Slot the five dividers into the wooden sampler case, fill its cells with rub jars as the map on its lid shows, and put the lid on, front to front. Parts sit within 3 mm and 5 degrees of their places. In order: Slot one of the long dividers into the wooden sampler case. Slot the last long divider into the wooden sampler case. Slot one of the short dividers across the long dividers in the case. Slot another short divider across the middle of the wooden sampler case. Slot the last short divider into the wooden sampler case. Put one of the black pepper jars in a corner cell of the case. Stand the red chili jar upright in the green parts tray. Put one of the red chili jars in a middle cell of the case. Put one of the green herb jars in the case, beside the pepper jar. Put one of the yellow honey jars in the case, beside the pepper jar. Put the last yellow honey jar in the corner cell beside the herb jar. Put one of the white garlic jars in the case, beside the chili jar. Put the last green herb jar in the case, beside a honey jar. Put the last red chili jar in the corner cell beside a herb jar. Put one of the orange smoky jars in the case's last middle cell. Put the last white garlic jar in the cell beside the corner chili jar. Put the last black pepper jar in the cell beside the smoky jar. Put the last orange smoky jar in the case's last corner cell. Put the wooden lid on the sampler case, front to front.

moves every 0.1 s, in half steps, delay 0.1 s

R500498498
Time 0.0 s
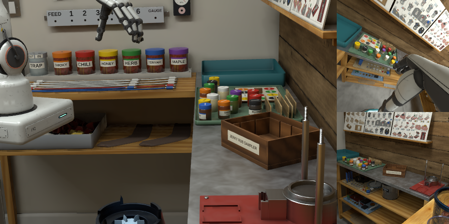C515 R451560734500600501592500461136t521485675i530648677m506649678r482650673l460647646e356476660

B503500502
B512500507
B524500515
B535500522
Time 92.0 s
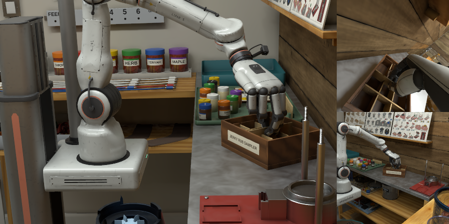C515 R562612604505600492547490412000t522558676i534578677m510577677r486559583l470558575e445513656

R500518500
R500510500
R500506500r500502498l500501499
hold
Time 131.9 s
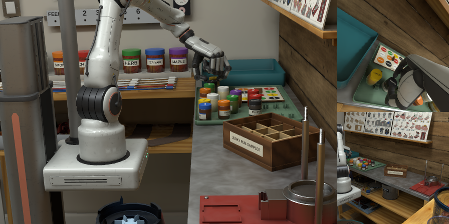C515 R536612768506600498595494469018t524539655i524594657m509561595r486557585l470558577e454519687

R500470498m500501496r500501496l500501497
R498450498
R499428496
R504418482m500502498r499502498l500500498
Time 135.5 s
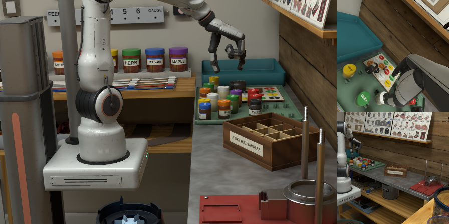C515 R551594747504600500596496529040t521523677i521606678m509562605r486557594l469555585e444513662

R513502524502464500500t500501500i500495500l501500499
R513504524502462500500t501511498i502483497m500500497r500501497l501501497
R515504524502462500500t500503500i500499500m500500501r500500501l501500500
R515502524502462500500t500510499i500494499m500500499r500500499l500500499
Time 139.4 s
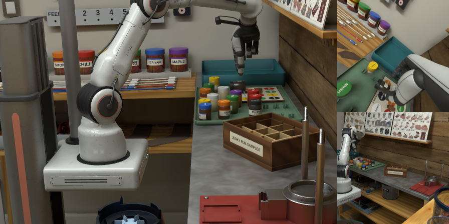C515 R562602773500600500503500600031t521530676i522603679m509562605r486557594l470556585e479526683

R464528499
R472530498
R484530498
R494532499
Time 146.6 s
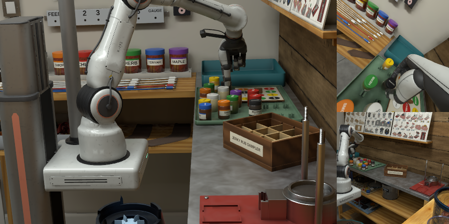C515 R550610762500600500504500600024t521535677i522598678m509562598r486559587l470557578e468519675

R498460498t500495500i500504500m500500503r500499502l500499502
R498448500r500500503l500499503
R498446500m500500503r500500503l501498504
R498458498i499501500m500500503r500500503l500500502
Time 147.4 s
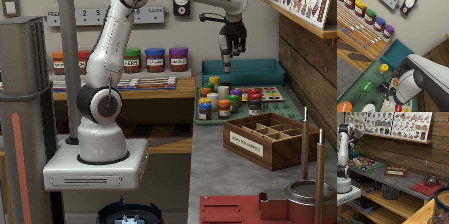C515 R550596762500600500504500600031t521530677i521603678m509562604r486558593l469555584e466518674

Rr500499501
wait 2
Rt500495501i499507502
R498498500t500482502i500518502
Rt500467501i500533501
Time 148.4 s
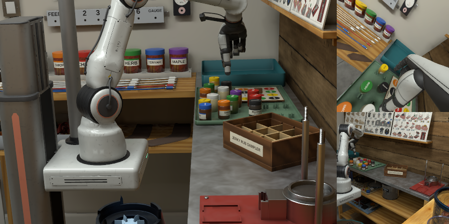C515 R550596762500600500504500600096t522487676i522645677m509562605r486557593l469555584e466518674

Ri500503499
hold
Rt500507502i500488502
R498498498500504500500t500513502i500482502
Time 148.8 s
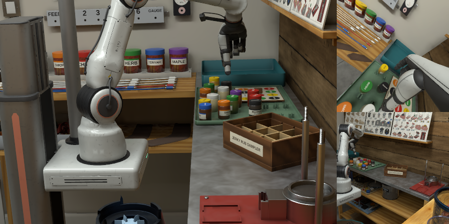C515 R550596762500600500504500600098t521485675i522646677m509562605r486557593l469555584e466518674

R498498498500514498500t500515502i500483502
R498500498502522498500i500487500
R498498498502528498500i500488500
R498500498500534498500i499489499
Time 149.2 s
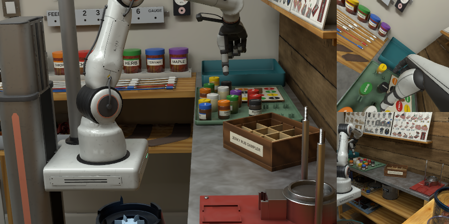C515 R550597762500600501519499598070t522502679i522624678m509562605r486557593l469555584e462517672

R496498498500536498500t500487498i500488499
R496500499500536498500t500487499i500488491
R498500498501538496500i501488485
R498500498501538496500i502488481
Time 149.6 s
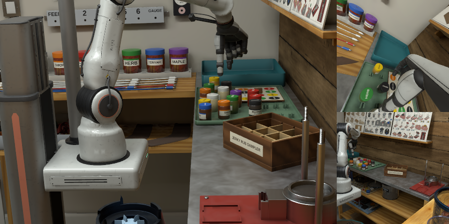C515 R550597762500600501542499591076t521489676i522609673m509562605r486557593l469555584e458515670

R498498498501538496500t500503501i500497498
R498498500501536496500t500507501i499502505m500500497r500500498l501501498
R498500500501536496500t500505500i501498496m500500501r500500501l501500500
R498500498500538498500t500508499i501498491m500500501r500500501
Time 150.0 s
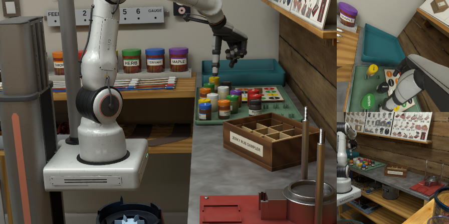C515 R550597762502600501569498572067t522494677i522603665m509562604r486557593l470556583e451514668

R498500498500538498500t500509499i501498491
R498500498498536498500t500511500i500499498
R498500500499538496500t500513500
R500498500499538496500t500513500i500498500
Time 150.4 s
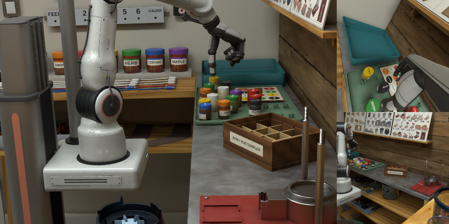C515 R549598762503600501587497550054t522506677i523600657m509562606r486557594l470555584e450514668

R500498498498536498500t500513500
R500500498498536498500t500512497
R498500498498538498500t500513489
R498500500498538498500t502514479
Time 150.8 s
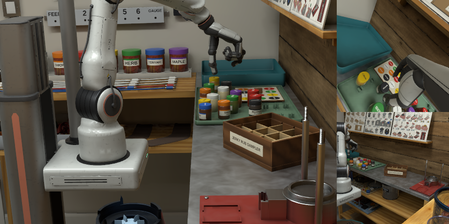C515 R549598762504600501597496523036t522523673i523599657m509562606r486557594l470555584e450514671

R500500500498538498500t501511487i500499500
R500502498498538498500t499499501i500498499m500500497r500501497l500501498
R498502498498536500500t499497501i500499500m499500500r500501500l500500501
R498500500500536500500t501501494i500501500m500500501r500500501l500500501
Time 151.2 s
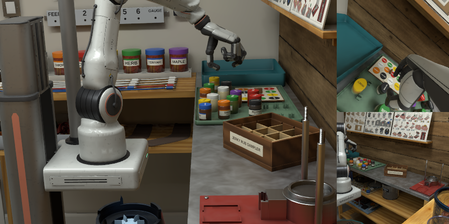C515 R549598762505600500600495495030t522529664i524598656m509562604r486558592l470556583e453515676

R498502500498534498500i500501500m500500502
R498508498498530500500t500501498
R498516498498524500500i500498499m500500497r500500497l501500498
R500526498498516500500t500500498i500500501m500500499r500500499l501500500
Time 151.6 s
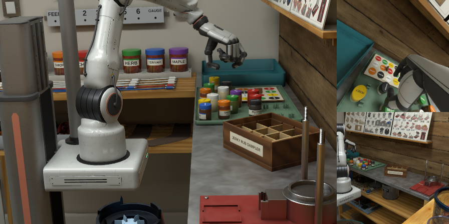C515 R549600762506600499596494473028t523532658i524599656m509562605r486557594l470555585e456518682

R500528498500508500500t500501499i500499500
R500522498t500502498i500499500m500500498r500500498l500501498
R498510498t500499500i500500499m500500501r500500501l500500501
Rt500501500i500499500m500500499r500500499l500500499
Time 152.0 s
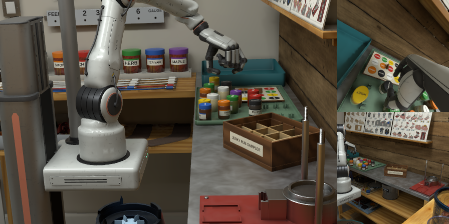C515 R549605762506600499595494469026t523533656i524597656m509562603r486557592l470556583e457518684

R498500498m500500498r500500498l500500498
Rt500501500i500499500m500500496r500500496l501501497
Rt500500499m500500496r500501496l501501497
Rt501501498i500502500m500500504r500500503l500500503
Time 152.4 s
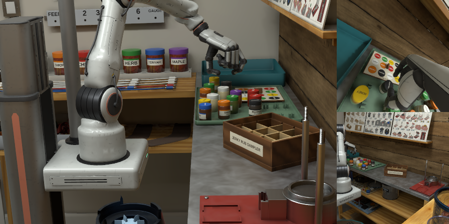C515 R549605762506600499595494469025t523533656i524597656m509562600r486557589l470556581e457518684

Rt501501499r500500503l500500503
hold
Rr500500502l501500501
R498502500
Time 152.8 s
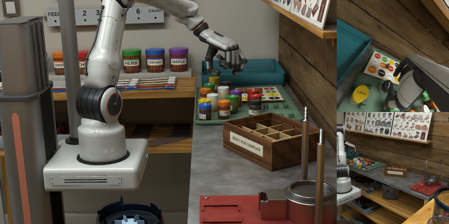C515 R549605762506600499595494469025t524534655i524599656m509562605r486557592l470556584e457518684

R498510500498500500500
R498522500
R500530498
R500526498
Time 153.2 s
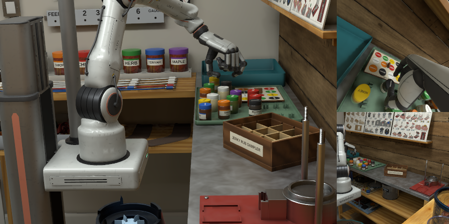C515 R549610763506600498595494469025t524534655i524599656m509562605r486557594l470556584e458519686

R498516498
R498508498
hold
hold
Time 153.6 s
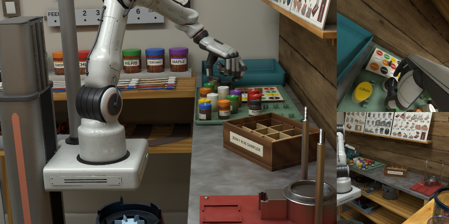C515 R549613763506600498595494469025t524534655i524599656m509562605r486557594l470556584e458519686

hold
R500502498t500506500i500495500
R500504498
hold
R498500498t500498500i500499500
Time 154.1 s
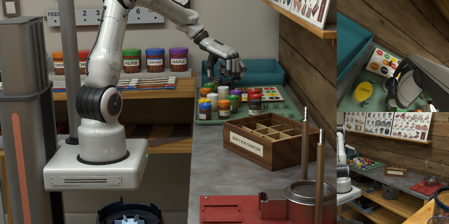C515 R549613763506600498595494469020t524538655i524596656m509562605r486557594l470556584e458519686

Rt500501499i500496499m500500498r500500498l500500499
Rm500500497r500500497l500500498
Rt500503499m500500497l500500497
Rt501504499i501496499m500500497r500501497
R498498498
hold
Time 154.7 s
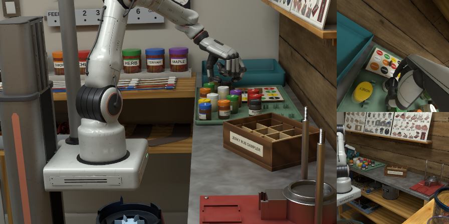C515 R549613763506600498595494469019t524538654i524595656m509562602r486557591l470556582e458519686

R500496498t500504499
R500492498
R500484498t500505498i500495498m500500499r500500499l500500499
R498472498t500506498i500494498m500500498l500501498
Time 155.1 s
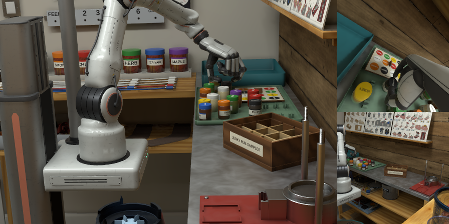C515 R550613762506600498595494469019t524538655i525594656m509562601r486558590l470556581e458519686

R498452498t501507498i501494498r499500498
R499432496i501493498m500500498
R502418488t500508497i501492497l501500499
R504422472t500509497r500501499l501500499
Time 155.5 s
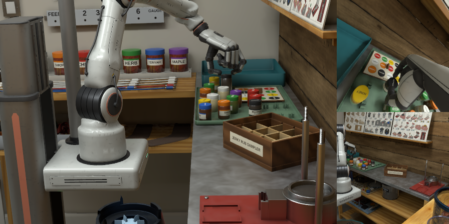C515 R550601762506600498595493469019t524538655i524594657m509562598r486558588l469557579e456518683

R509444443t500510497i501491497m500500499r500501498
R515468415
R519486400t501511496i502490496m500500498l500500499
R517496397t501512496i502488495r500500499
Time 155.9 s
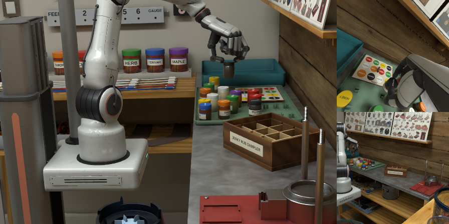C515 R552591751506600498595494470019t524538655i524594657m509562597r486559586l470557579e453515675

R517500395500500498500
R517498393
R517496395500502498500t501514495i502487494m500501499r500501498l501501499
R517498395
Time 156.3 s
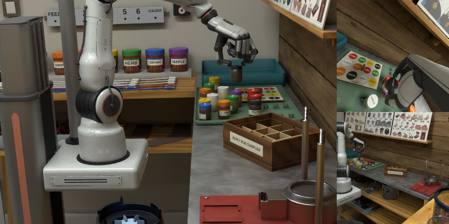C515 R556591728506600499595494470019t524538655i524594657m509562596r486558586l469557578e445513663

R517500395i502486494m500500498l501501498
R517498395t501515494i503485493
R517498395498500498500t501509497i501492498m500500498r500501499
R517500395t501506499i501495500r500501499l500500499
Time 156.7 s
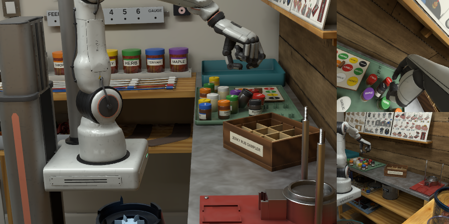C515 R560591706507600500595494470000t525551651i526581651m509562594r486559584l470558576e437512656

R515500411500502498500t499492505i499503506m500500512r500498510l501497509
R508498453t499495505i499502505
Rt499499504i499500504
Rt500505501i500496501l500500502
